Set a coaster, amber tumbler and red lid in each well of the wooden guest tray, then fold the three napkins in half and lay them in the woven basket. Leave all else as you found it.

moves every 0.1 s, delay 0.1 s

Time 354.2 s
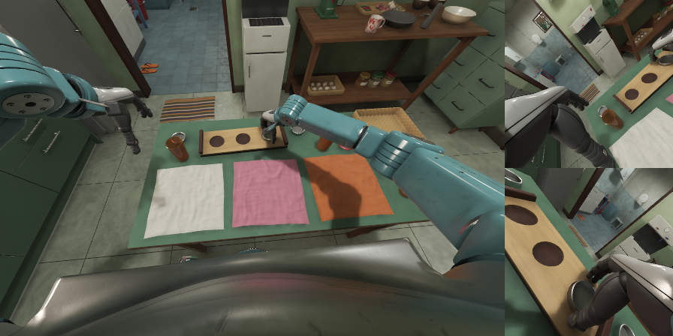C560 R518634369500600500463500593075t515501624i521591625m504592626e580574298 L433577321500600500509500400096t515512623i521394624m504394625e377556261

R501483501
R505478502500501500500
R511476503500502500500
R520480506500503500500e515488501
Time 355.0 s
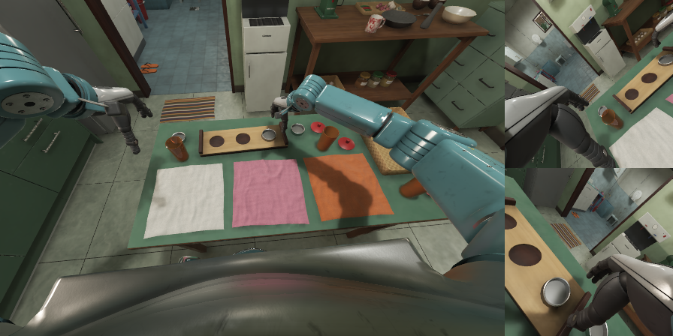C560 R529620373500600500469500595075t515501624i521591625m504592626e589568299 L433577321500600500509500400096t515512623i521394624m504394625e377556261

R533501510500506500500
R532504510500505500500
R531507510500505500500
R523515508500505500500
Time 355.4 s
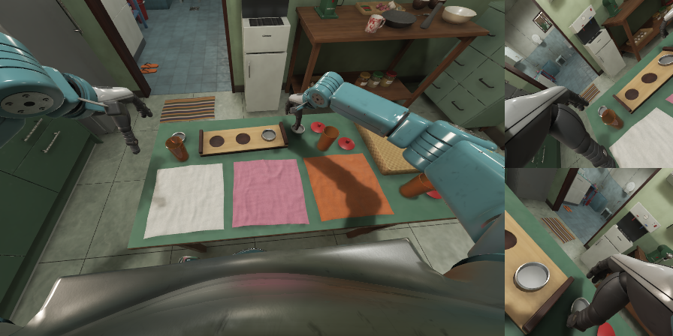C560 R543621377500600500477500597075t515501624i521591625m504592626e594567297 L433577321500600500509500400096t515512623i521394624m504394625e377556261

R516522505500504500500
R508525502
R503523501500501500500
R500519500
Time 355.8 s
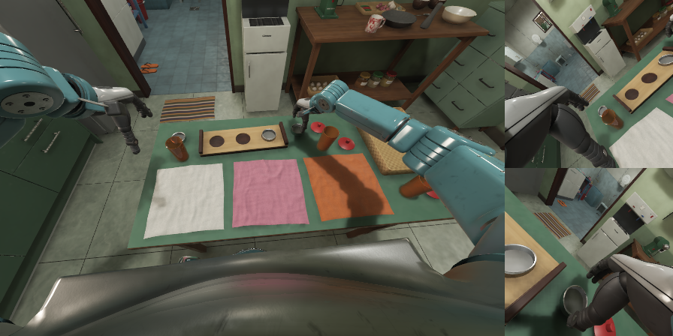C560 R550629380500600500482500598075t515501624i521591625m504592626e594569295 L433577321500600500509500400096t515512623i521394624m504394625e377556261

R499515500
R500510500
R500506500
hold
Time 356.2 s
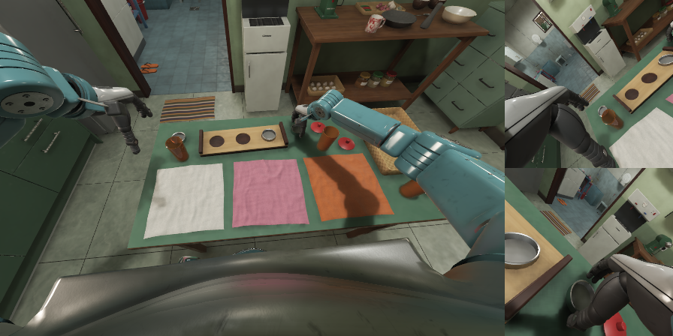C560 R551635380500600500483500599075t515501624i521591625m504592626e592572295 L433577321500600500509500400096t515512623i521394624m504394625e377556261

hold
hold
Rt500505500i500495500m500495500
hold
hold
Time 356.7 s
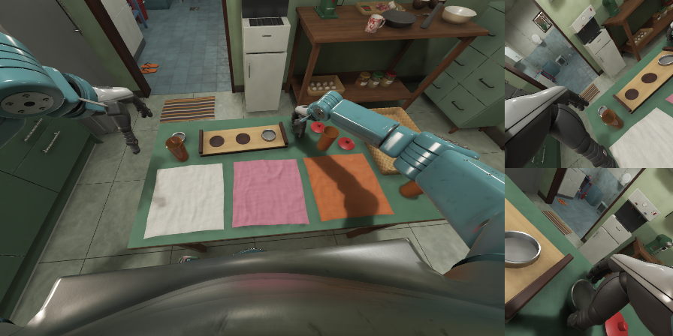C560 R550636380500600500483500599074t515502624i521591625m504591626e592572295 L433577321500600500509500400096t515512623i521394624m504394625e377556261

Rt500504500i500495500m500495500
Rt500504500i500495500m500495500
Rt500504500i500495500m500495500
Rt500504500i500495500m500494500
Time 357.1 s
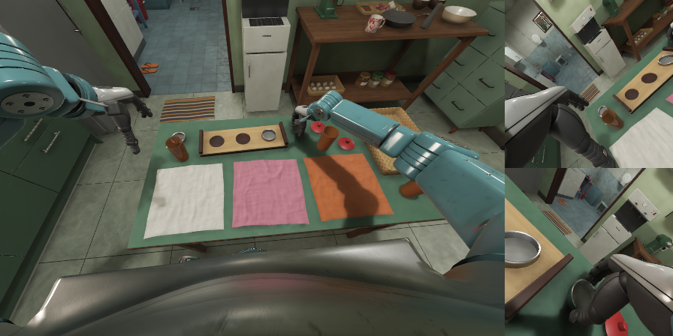C560 R550636380500600500483500599060t516508624i521583625m504583626e592572295 L433577321500600500509500400096t515512623i521394624m504394625e377556261

Rt500504500i500495500m500494500
Rt499500500i500495500m500494500
Rt500504500i500499500m500499499
Rt500510500i500497500m500499499
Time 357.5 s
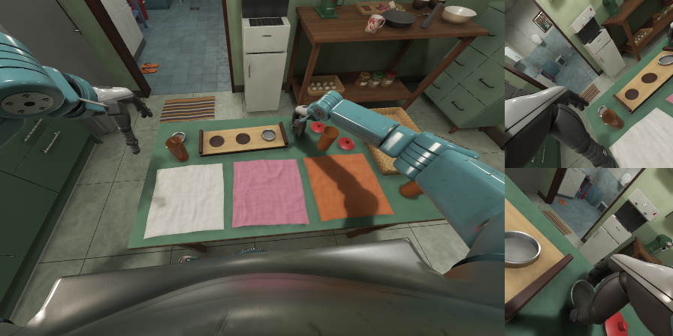C560 R550636380500600500483500599056t515508624i521579626m504579626e592572295 L433577321500600500509500400096t515512623i521394624m504394625e377556261

Rt501516499i500494499m500498499
Rm500496499
Ri499491499m500494499
Rt500514499i499490499m500493499
hold
Ri500491499
R500499500
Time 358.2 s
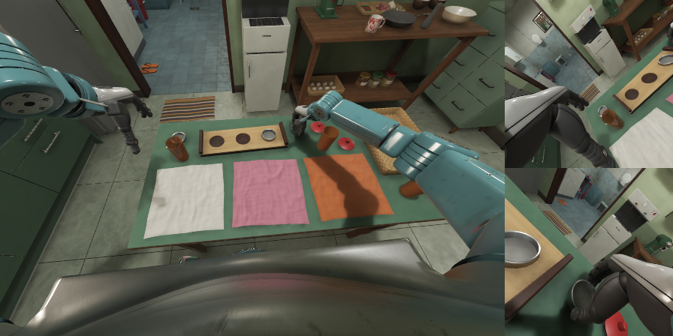C560 R550636380500600500483500599053t515511625i521579625m504579626e592572295 L433577321500600500509500400096t515512623i521394624m504394625e377556261

R500497500
R500493500
R500487500
R499481500e507490502
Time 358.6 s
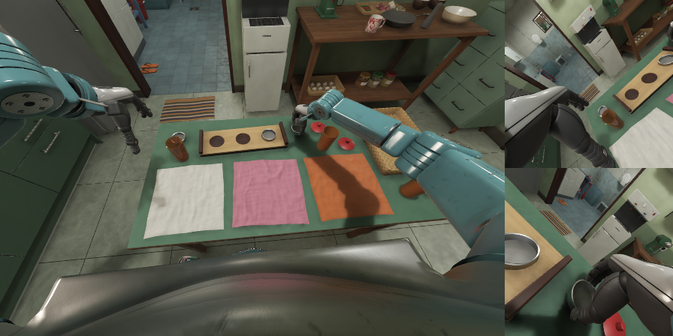C560 R550635380500600500483500599053t515511625i521579625m504579626e592572295 L433577321500600500509500400096t515512623i521394624m504394625e377556261

R499476500
R493474498500499500500
R483473496500497500500
R474479494500495500500
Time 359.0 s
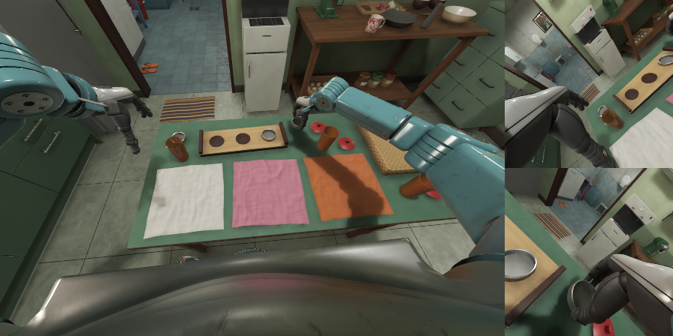C560 R548624379500600500482500598053t515511625i521579625m504579626e595568296 L433577321500600500509500400096t515512623i521394624m504394625e377556261

R467489492500494500500
R464496491500494500500
R462499491500493500500
R462500491500493500500
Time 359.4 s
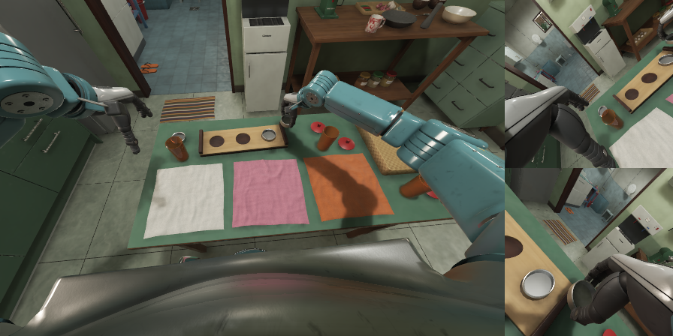C560 R534620376500600500473500596053t515511625i521579625m504579626e591567298 L433577321500600500509500400096t515512623i521394624m504394625e377556261

R462500490500493500500e482500507
R463500490500493500500
R463500491500493500500
R463500491500493500500
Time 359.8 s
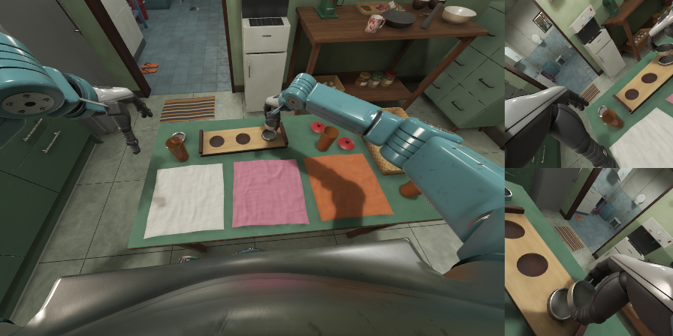C560 R518620372500600500463500593053t515511625i521579625m504579626e583568301 L433577321500600500509500400096t515512623i521394624m504394625e377556261

R462499491500493500500
R463500491500494500500t502514498m501495499
R465501491500495500500
R468503492500496500500
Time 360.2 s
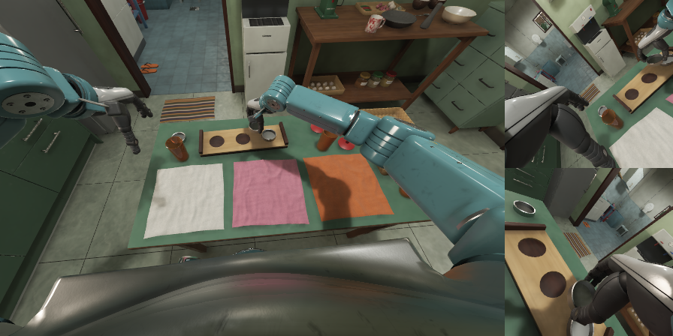C560 R502620368500600500455500589053t516511625i521579625m504579626e574569303 L433577321500600500509500400096t515512623i521394624m504394625e377556261

R473507494500497500500
R479512495500498500500
R487516496e489504499
R493516498
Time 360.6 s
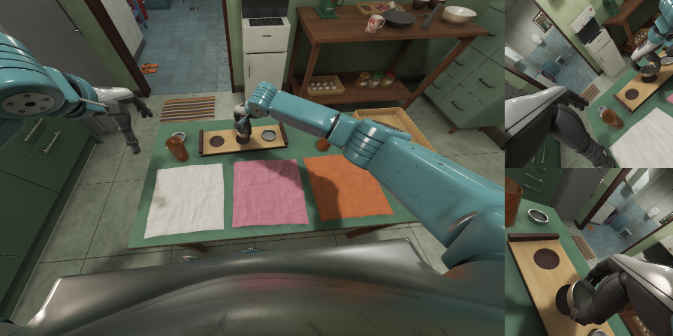C560 R492623366500600500451500587053t516511624i521579625m504579626e564571303 L433577321500600500509500400096t515512623i521394624m504394625e377556261

R497514500
R500511500
R500508500
R500504500
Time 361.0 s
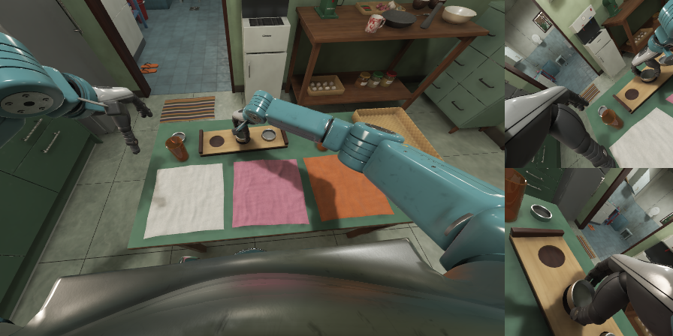C560 R491629365500600500451500587053t516511624i521579625m504579626e562572303 L433577321500600500509500400096t515512623i521394624m504394625e377556261

hold
R500500500
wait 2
R500501500
R500503499
R500505499t500514499
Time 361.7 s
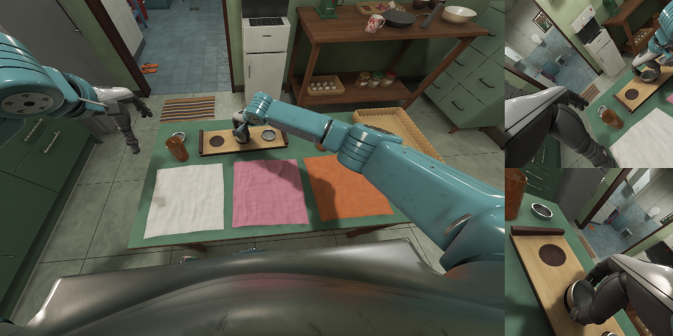C560 R491630365500600500451500587053t516511624i521579625m504579626e562573302 L433577321500600500509500400096t515512623i521394624m504394625e377556261

R500505500
R500505500
R500504500
R500503500
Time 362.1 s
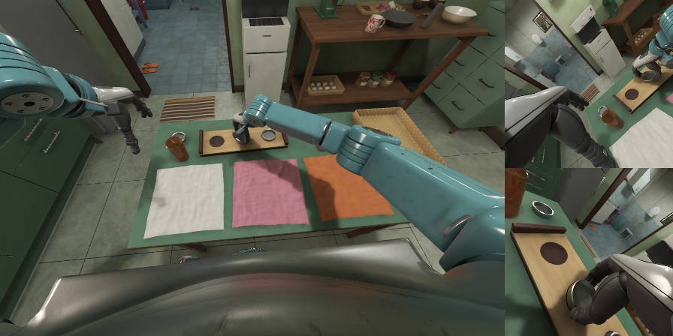C560 R491632365500600500451500587053t516511624i521579625m504579626e561574302 L433577321500600500509500400096t515512623i521394624m504394625e377556261

R500502500
hold
hold
R500501500t500511499i499494499m500496499
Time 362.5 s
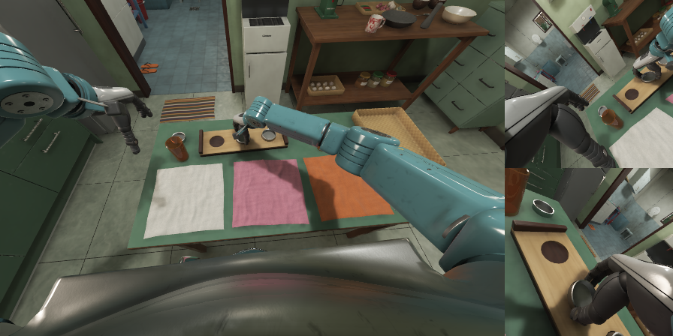C560 R491633365500600500451500587053t516511624i521579625m504579626e561574302 L433577321500600500509500400096t515512623i521394624m504394625e377556261

Rt500504500i500498500m500499500
Rt500499500i500501500m500501500
Rt500499500i500501500m500501500
Rt500498500i500502500m500502500
Rt500498500i500502500m500503500
R500500500t500495500i500507500m500507500
Rt500491500i500511500m500511500
Rt500493500
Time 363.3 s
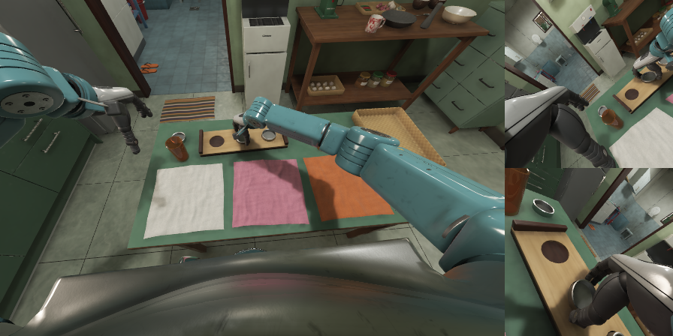C560 R491634365500600500451500587061t516507624i521583625m504584626e561574302 L433577321500600500509500400096t515512623i521394624m504394625e377556261

hold
hold
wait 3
R500498500
R500495500
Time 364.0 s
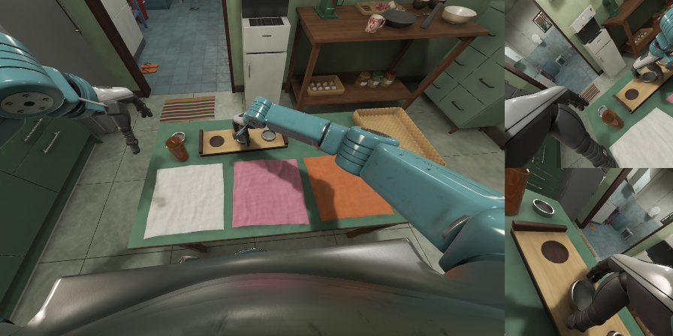C560 R491633365500600500451500587077t516500624i521592625m504593626e561574302 L433577321500600500509500400096t515512623i521394624m504394625e377556261

R500491500
R500487500
R500482500
R501478500
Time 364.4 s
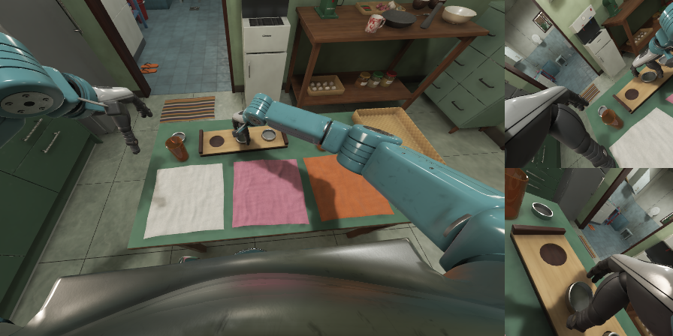C560 R491630365500600500451500587077t516500624i521592625m504593626e562573302 L433577321500600500509500400096t515512623i521394624m504394625e377556261

R506475500
R512473499500501500500
R522475498500502500500e525489502
R532481497500503500500e532491499
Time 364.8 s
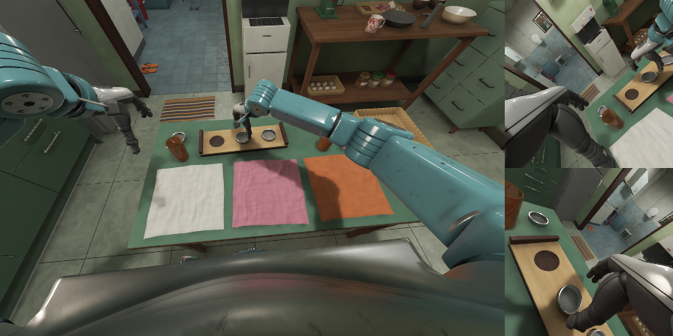C560 R493620365500600501452500588077t516500624i521592625m504593626e566569304 L433577321500600500509500400096t515512623i521394624m504394625e377556261

R538487496500504500500e536495496
R540492496499504500500e536497493
R541493496499505500500
R541493496500505500500
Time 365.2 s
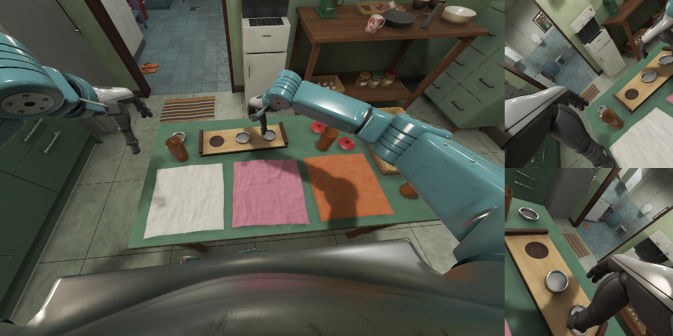C560 R508613363500600501456499590077t516500624i521592625m504593626e581567302 L433577321500600500509500400096t515512623i521394624m504394625e377556261

R541494496500505500500
R541494496499505500500
R541494496499506500500
R541493496500506500500
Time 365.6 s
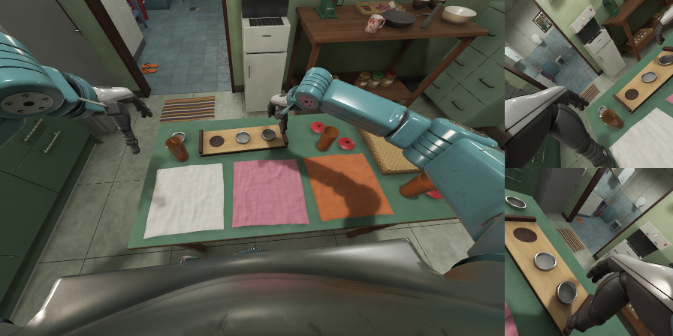C560 R526610362500600501463499593077t516500624i521592625m504593626e595565297 L433577321500600500509500400096t515512623i521394624m504394625e377556261

R541493496500506500500
R541493497500505500500e527488484
R541494496499505500500
R541494496499505500500
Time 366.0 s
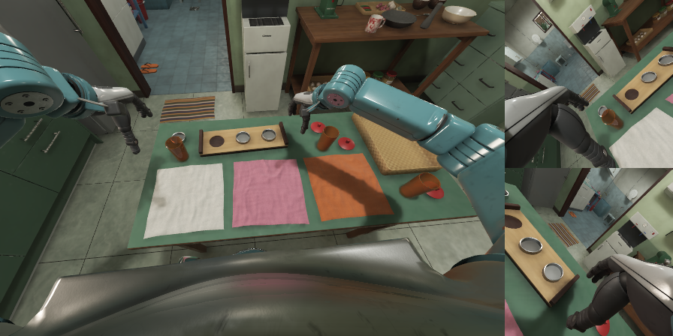C560 R541608360499600501471499596077t516500624i521592625m504593626e607562290 L433577321500600500509500400096t515512623i521394624m504394625e377556261

R541494496500505500500
R541494497500505499500
R538496496500504500500
R535501497500503500500
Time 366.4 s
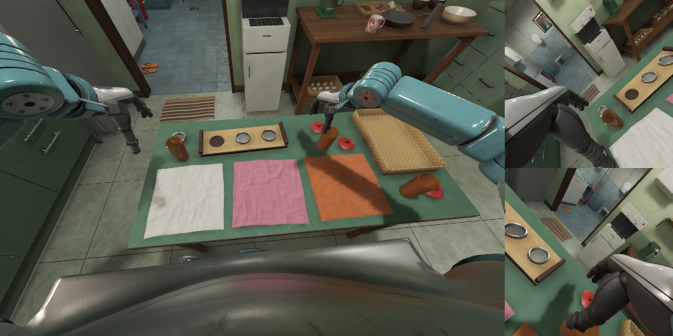C560 R561605358500600500479500598077t516500624i521592625m504593626e617558281 L433577321500600500509500400096t515512623i521394624m504394625e377556261

R528511497500503500500
R519519498
R510523499
R504523500
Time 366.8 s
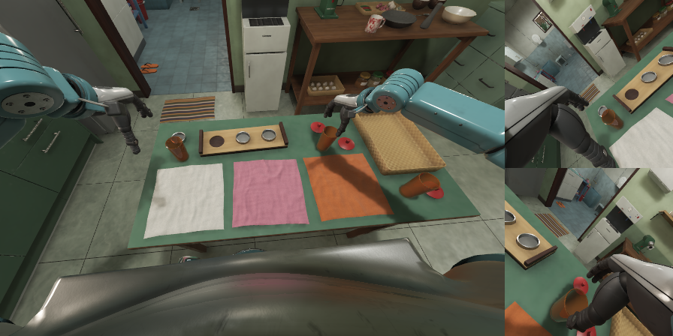C560 R573609357499600500483499598077t516500624i521592625m504593626e622556275 L433577321500600500509500400096t515512623i521394624m504394625e377556261

R500521500
R499518500500501500500
R500514500
R500511500
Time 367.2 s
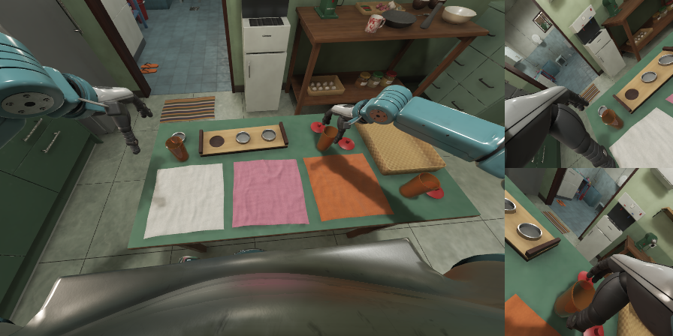C560 R574617357499600500483500598077t516500624i521592625m504593626e621559275 L433577321500600500509500400096t515512623i521394624m504394625e377556261

R500508500
R500505500
R500503500
hold
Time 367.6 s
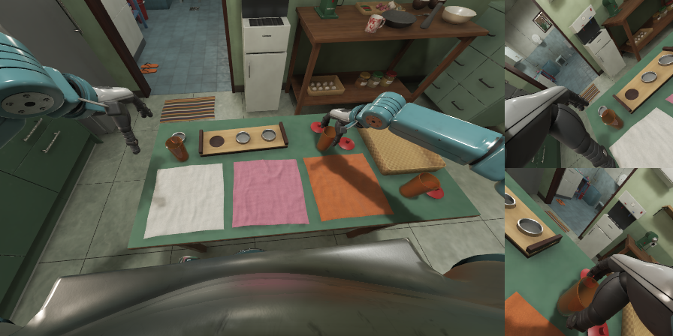C560 R574621357499600500483500599077t516500624i521592625m504593626e621561275 L433577321500600500509500400096t515512623i521394624m504394625e377556261

hold
hold
L499501502t500495501i500505501m500506500
L499502505500501500500t500489501i500511501m500511500
L498504509500502500500t500489501i500512501m500512500
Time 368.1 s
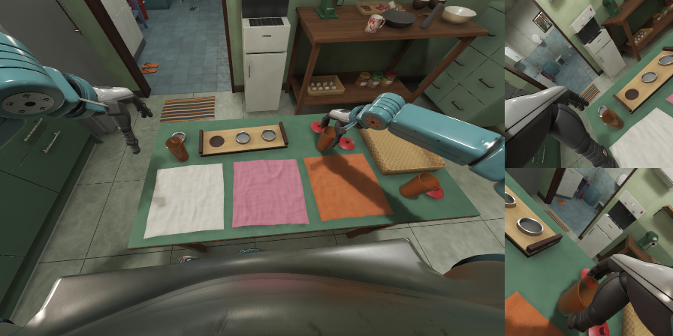C560 R574622357499600500483499599077t516500624i521592625m504593626e621561275 L433577321500600500509500400096t515511623i521396625m504395625e377556261

L497506513500503500500t500494500i500505500m500505500
L496508519500505500500t500496500i500504500m500505500
L495510524500507500500t500492501i500505500m500503500
L493512529500509500500t500498500i500501500m500502500
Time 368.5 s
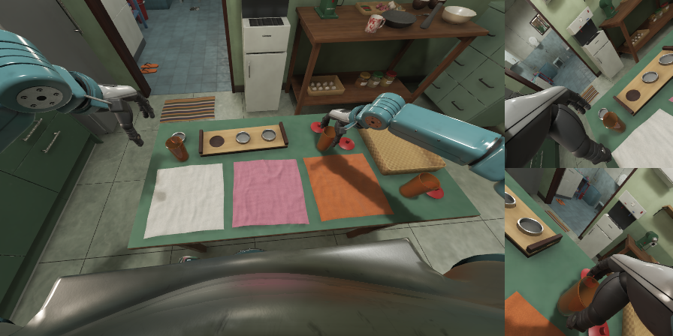C560 R574622357499600500483499599077t516500624i521592625m504593626e621561275 L432580327500600500505500400080t515501624i521406626m504405625e378557261

L492513532501511500500t500494500i500503500m500502500
L492514534501513500500t500502500i500499500m500501500
L492514535501514500500
L492514535501515500500
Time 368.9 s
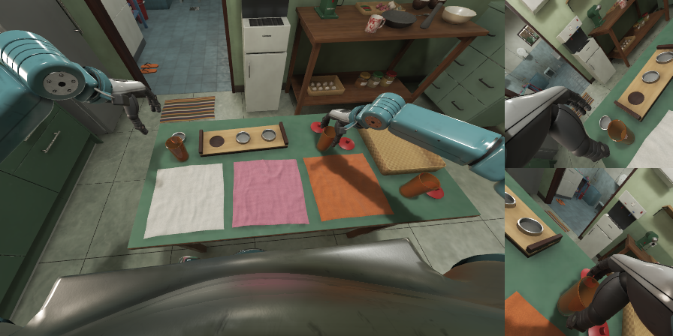C560 R574622357500600500483499599077t516500624i521592625m504593626e621561275 L429585340500600499489499401071t516495625i521410626m504408625e380559264

L493514534501515500500
L493515534500514500500
L493518533500513500500
L493522529501512500500
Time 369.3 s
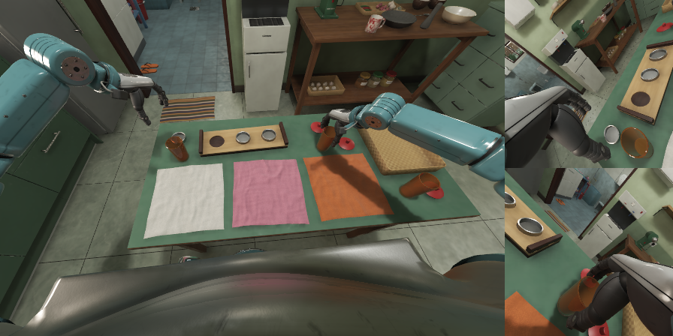C560 R574622357500600500483499599077t516500624i521592625m504593626e621561275 L426590353500600500470500405075t515498625i521409626m504408625e385560270

L494527525501511501500
L495532519501509501500
L497535513501506500500
L498536507
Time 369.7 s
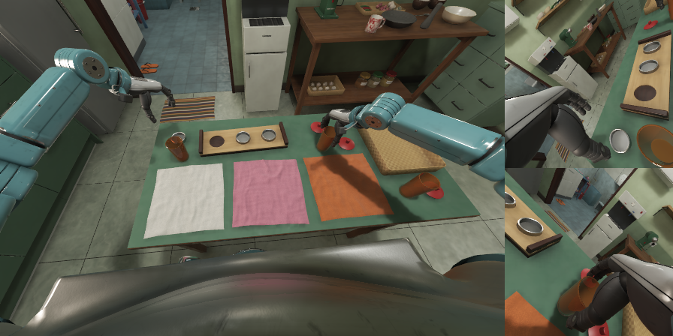C560 R574622357500600500483499599077t516500624i521592625m504593626e621561275 L423602366500600500453500412075t515498625i521409626m504408625e393563277

L499534503
L500532500
L500528500
L499524500
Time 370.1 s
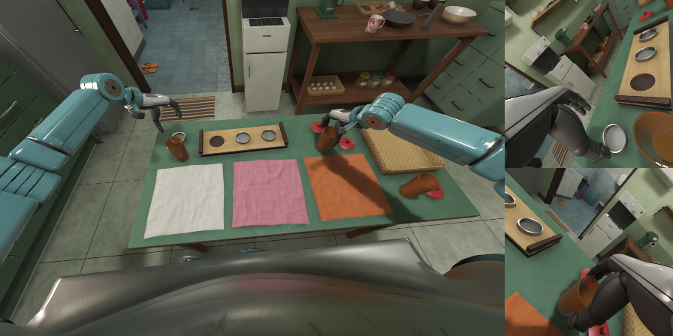C560 R574622357500600500483499599077t516500624i521592625m504593626e621561275 L423615368501600500451500413075t515498625i521409626m504408625e397568278

L500520500
L500517500
L500513500
L500508500
